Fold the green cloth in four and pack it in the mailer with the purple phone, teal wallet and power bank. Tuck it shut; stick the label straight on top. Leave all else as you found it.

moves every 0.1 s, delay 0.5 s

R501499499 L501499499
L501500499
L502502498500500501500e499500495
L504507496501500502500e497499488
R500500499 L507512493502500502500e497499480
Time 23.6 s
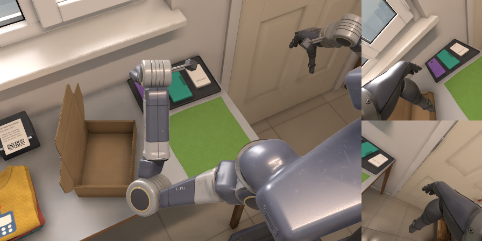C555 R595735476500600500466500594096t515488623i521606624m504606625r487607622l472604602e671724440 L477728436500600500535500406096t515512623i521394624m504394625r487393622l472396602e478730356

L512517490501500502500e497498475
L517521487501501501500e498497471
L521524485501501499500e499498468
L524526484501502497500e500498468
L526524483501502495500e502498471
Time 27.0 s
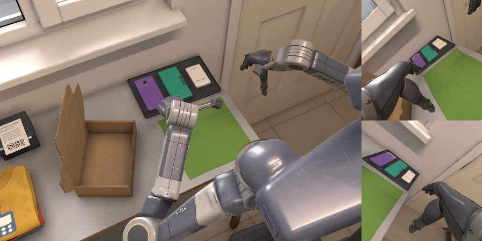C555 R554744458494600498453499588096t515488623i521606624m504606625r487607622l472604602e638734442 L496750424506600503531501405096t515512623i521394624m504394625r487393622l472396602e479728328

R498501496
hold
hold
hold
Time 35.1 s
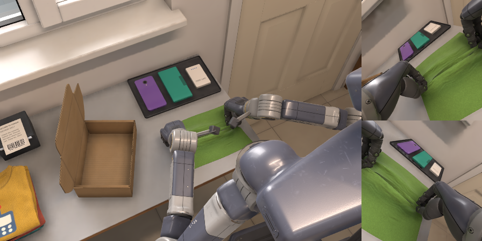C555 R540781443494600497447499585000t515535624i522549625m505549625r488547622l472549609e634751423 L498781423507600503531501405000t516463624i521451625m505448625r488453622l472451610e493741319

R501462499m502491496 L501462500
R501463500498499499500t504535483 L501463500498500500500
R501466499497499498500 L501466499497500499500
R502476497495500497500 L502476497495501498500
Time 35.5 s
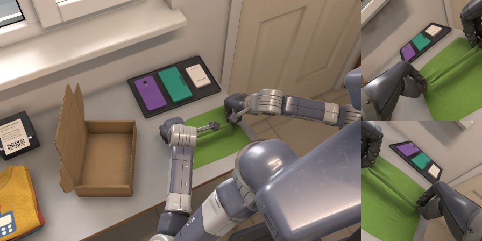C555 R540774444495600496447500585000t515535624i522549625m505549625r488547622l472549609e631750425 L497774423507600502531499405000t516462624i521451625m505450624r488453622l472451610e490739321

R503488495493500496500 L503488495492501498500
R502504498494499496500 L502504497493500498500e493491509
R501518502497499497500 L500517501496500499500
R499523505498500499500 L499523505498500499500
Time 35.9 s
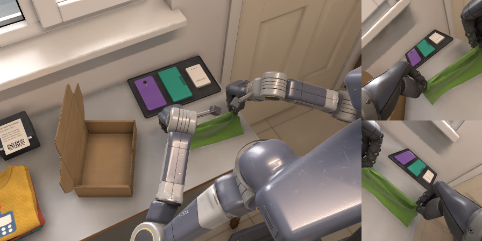C555 R540758443496600494447503584000t515535624i522549625m502547624r488547622l472549609e626742432 L497758423508600499531497405000t516461624i521451625m505450624r488453622l472451610e482732327

R498523508e506505497 L498523508
R496521511499500499500 L495521511498500500500
R495519514498500499500 L494519514497501500500
R494517516498500499500 L493518516498501500500
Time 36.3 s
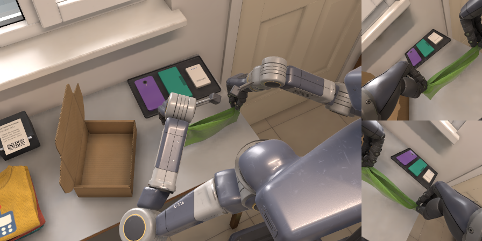C555 R540753442502599485446513583000t515535624i522549625m502547624r488547622l472549609e621738435 L498753422511599490530487406000t516461624i521451625m505450624r488453622l472451610e476726332

R493517517498500499500 L493516517498500499500
R493516518497500499500 L493515517497500499500
R493515518497500499500 L493515517497500500500e497496519
R493513517498500498500 L493514517497500500500
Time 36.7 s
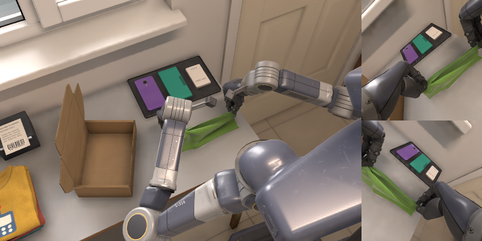C555 R539763445504598483447516583000t515535624i522549625m502547624r488547622l472549609e623741434 L496763425512598487530483406000t516461624i521451625m505450624r488453622l472451610e478730334

R493512517498499498500 L493512517497500499500
R493511517497499499500 L493511516497500499500
R494509516497500499500 L493509516497500499500
R495507514497500499500 L494507513497500499500
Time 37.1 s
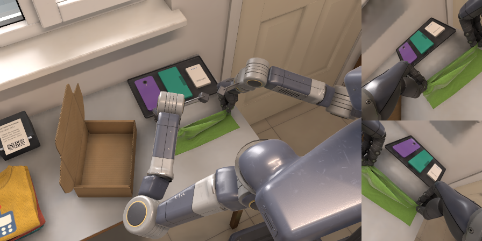C555 R535771453506597478447521582000t515535624i522549625m502547624r488547622l472549609e621740434 L493770433514597482529479407000t516461624i521451625m505450624r488453622l472451610e478730342

R496505510498500499500 L496505509498500500500t504467483
R498502505t503526489i498487494m502497497r499505500l500504500 L498502505t502476489i498512494m500502498r499496500l500496500
Rt501508497i499503499m501509500r499509500l499511501 L500500501t500495497i500493500m499492500r500489501l499490500
Rt500494500i498514500m501516501r500515500l500518501 Lt500508500i500487500m499487501r500485501l500485500
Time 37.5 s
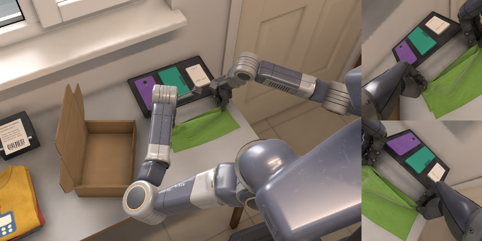C555 R532777460509596474447527580000t515535624i522549625m502547624r488547622l472549609e617736435 L489777440515596477528473408000t516461624i521451625m505450624r488453622l472451610e477729350

Rt499491500i496516500m501514500r501511500l500513500 L501499498500500500500t501512501i502485500m499486501r501490500
Rt499487501i497514499m501512501r501509500 Lt500514502i501488500m500490501r500492499l500492500
Rt499494501i499506500m500505501r500505500l501503499 Lt500507501i501495500m500496501r500495499l501495500
Ri500501500 L502499500t500502500
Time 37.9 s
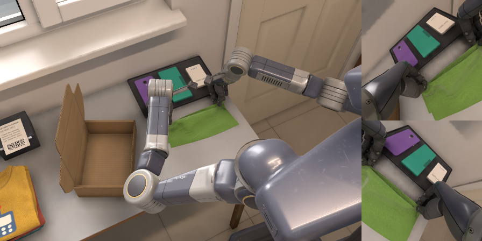C555 R530779465511595471448530580000t516536624i523549625m503547624r488548622l472550609e613733436 L487779445516595473528470409000t515461624i521450625m505450624r488452622l472450609e477728356

Rt500501500 Li500501500m500501500
Lt500499500
Ri500499500
Li500501500
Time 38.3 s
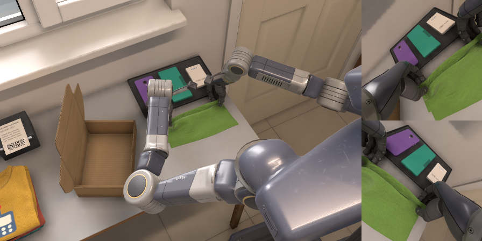C555 R530779465510595471447530580019t515530624i521564625m504563625r488562622l472565610e614734436 L487779445516595474528470409019t515470624i521435625m504436625r488439622l472435610e477728356

hold
R501499500t500498500i500502500m500502499r500503500l500503500 L501499500t500503500i500498500m500497500r500497500l500498500
R499497505 L499497504
R497494509501500500500l500502500 L497494509m500498500r500498500
R496492511i500501500m500501500 L496493511501500500500t500501500
R496492510501500501500 L496492510502500501500
R497489508503500502500 L497490507503500501500
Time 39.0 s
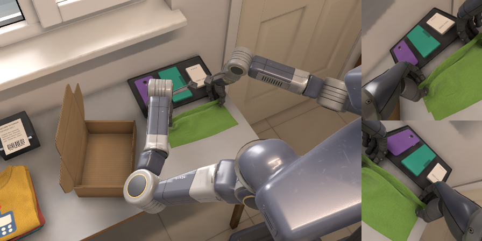C555 R530779465510595471447530580021t515529624i521565625m504565626r487565622l473567609e614734436 L487779445516595474528470409021t515471624i521435625m504435625r488435622l473432610e477728356

R499485505505500503500 L498487505504500502500e496494500
R501480501507501505500e509500505 L499481502507500503500
R506475500509500506500t500495500i500505500m500505500r500505500l500505500 L501477499510500503500t500504500i500495500m500495500r500495500l500495500
R519474506510496505500t500486500i500513500m500513500r500512500l500511500 L505476496511503503500t500513500i500487500m500487500r500488500l500487500
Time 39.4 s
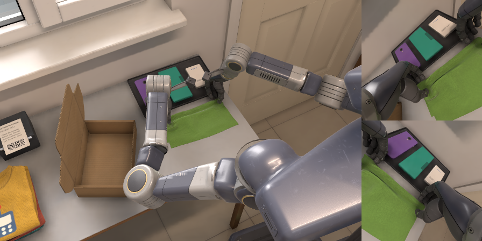C555 R528777469511595472448530580025t515527624i521567625m504567625r487568622l472570609e611731437 L485777448516595474528470409026t515474624i521433625m504433625r488432622l473431610e477726359

R532477514509492504500t500479500i500521500m500518500r500515500l500518500 L509478496510508503500t500516500i500484500m500484500r500484500l500486500
R541482520507490502500t500478500i500521500m500519500r500520500l501517499 L512485497506513502500t500513500
R546487523505488500500m500515500r500515500 L514492497503517500500l500494499
R547490524504487499500e537501504 L513495497502518500500i500498500
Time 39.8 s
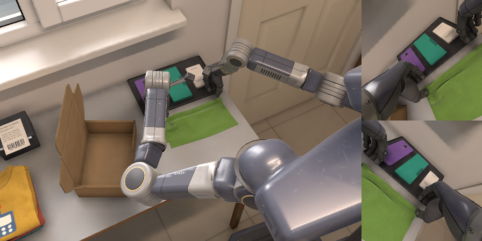C555 R527771472506597478447521582025t515527624i521567625m504567625r487568622l472570609e613730438 L484772451514597481529477407026t515474624i521433625m504433625r488432622l473431610e475724359

R547490524503487499500l499504499 L513496497501518500500r500499500
R547489524504487499500l499503499 L514496496501518500500l500499500e498496501
R547489523504487499500 L514495496502517500500e498496501
R547489524504487499500 L513495496502517501500
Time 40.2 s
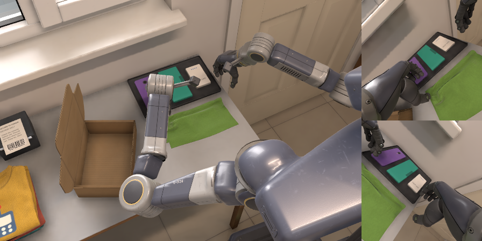C555 R539761478501600492438507578062t515508624i521587625m504584625r487583622l472588609e626734440 L487763450508599493518492402055t515488624i521418625m504418625r487417622l473417610e475725352

R547489524504487499500 L513496496501518500500
R547490524504487499500 L514496497501518500500
R548490524504487499500 L514496497502517500500
R548489523504487499500 L513496496502517500500
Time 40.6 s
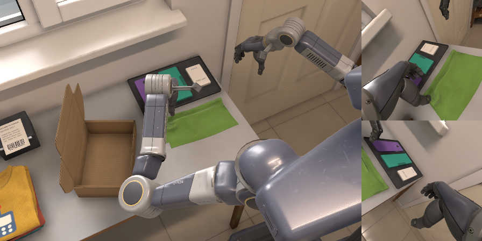C555 R559757489503600499423503564078t515500624i521593625m504593625r487593622l472593608e643735441 L492762449507600493491494401060t515491624i521416625m504416625r487415622l472414609e475725351

R546489523504488499500e519486503 L513496496501518500500
R544490522504488499500 L513495496501518501500
R541491520504489499500 L513495496502517501500
R534492517503490500500 L513496496502517500500e499495509
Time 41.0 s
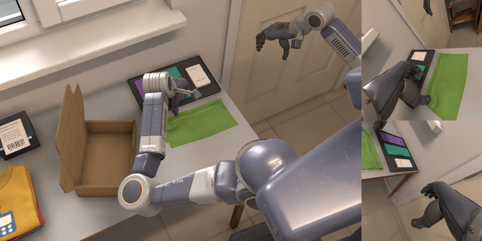C555 R580752500504600506412500548078t515500624i521593625m504593625r487593622l472594607e654733440 L498760448504600494464496407060t515491624i521416625m504416625r487415622l472413609e474724352

R528493513502492500500 L513496496501517500500
R519495509502495499500 L512496496501517500500
R513497506502497499500 L512496496502516500500
L511496496502514500500
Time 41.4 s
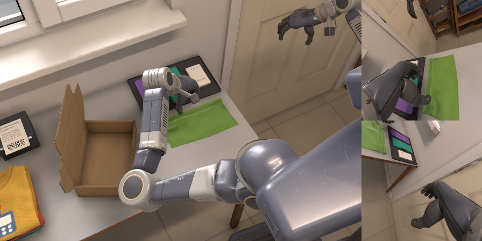C555 R600748511503599513405499530078t515500624i521593625m504593625r487593622l472594607e663728441 L504758447502600496440498420060t515491624i521416625m504416625r487415622l472413609e475723355

R502499500 L509497497501512500500
R500499499500500500500 L506498498500510500500
L504498498500507500500
hold
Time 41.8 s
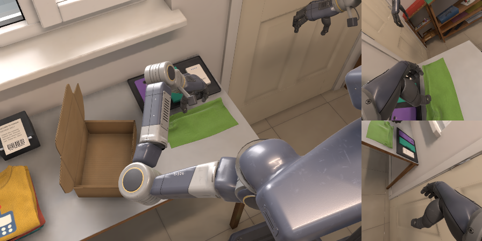C555 R613745518502599517402498519078t515500624i521593625m504593625r487593622l472594607e666723443 L509756445501600498421499438060t515491624i521416625m504416625r487415622l472413609e474722359

L501499499
hold
hold
hold
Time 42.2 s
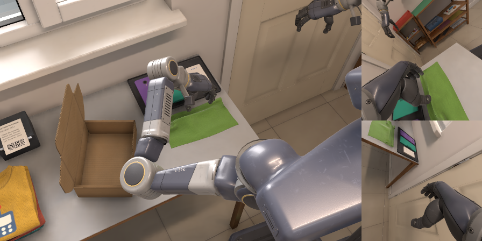C555 R614745519501598518402498517078t515500624i521593625m504593625r487593622l472594607e666723443 L513755445501600500411500455060t515491624i521416625m504416625r487415622l472413609e475721362

hold
R500500498
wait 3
Rm500499500
Rt500497500i498504500m500488499r500493499l500499500
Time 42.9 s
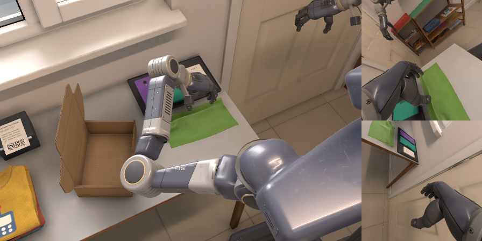C555 R614745519501598517402498517078t515500624i521593625m504593625r487593622l472594607e666723443 L514755445501600500410500457060t515491624i521416625m504416625r487415622l472413609e475721363

Rt500493500i496509500m501462481r501470491l502481503
Rt501489500i495511499m502455462r502451469l506453491
Rt501490499i496508498m502465456r502456454l507446466
Rt500494499r502477455l504466453
Rm501496488l501490462
Rm501499494l500501484
Rm500500495r500501497l501500497
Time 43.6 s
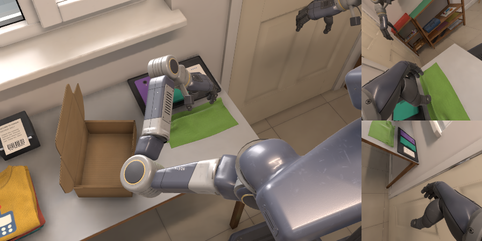C555 R614745519502598517402498517076t515497624i519597625m504578622r488583620l473590609e666723443 L514755445501600500410500457060t515491624i521416625m504416625r487415622l472413609e475721363

R500502499m500500496r500500498l501500498 L500502499
R500508499e500506501 L500508499e499506501
R500516499e500514501 L500516499e499514501
R500522499l500500499e499520501 L500522499e500521501
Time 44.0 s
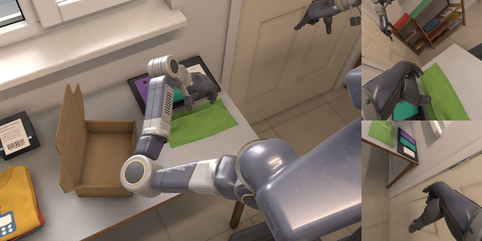C555 R614745519502598517402498517070t515488623i516601625m506543579r490540570l478538566e666723443 L514755445501600500410500457060t515491624i521416625m504416625r487415622l472413609e475721363

R500524499l500500499e498522500 L501524499e501523501
R500522499e498521500 L501523499e501522501
R500518499e499518501 L500519499e500519501
R500517499e499518501 L500517499e500518501
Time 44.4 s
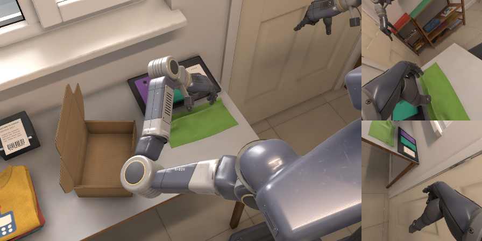C555 R614747519501598517402498517070t515488623i516601625m506543574r490540566l479539561e666724443 L514757445501600500410500457060t515491624i521416625m504416625r487415622l472413609e475722363

R501514499e499516502 L500514499e499517502
R501507499e499510503 L501507499e499511502
hold
hold
